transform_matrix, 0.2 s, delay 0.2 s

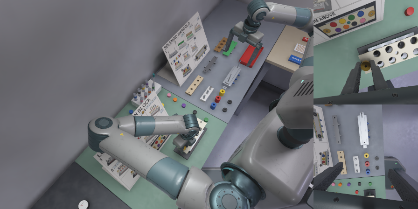R 405 -433 323, 0 0 -100, -100 8 0, 128. L 326 55 92, 0 0 -100, -6 -100 0, 27. Base. Camera 153 405 1095, 38 -37 -85, -71 -70 -1
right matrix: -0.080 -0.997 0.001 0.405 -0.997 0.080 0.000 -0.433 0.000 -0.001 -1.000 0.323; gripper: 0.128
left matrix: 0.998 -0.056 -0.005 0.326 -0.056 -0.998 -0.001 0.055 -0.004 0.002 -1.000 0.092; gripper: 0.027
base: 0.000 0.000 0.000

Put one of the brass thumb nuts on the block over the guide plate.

right matrix: -0.080 -0.997 0.001 0.404 -0.997 0.080 0.000 -0.433 0.000 -0.001 -1.000 0.323
left matrix: 0.455 -0.891 -0.002 0.326 -0.891 -0.455 0.001 0.055 -0.002 0.002 -1.000 0.092; gripper: 0.017
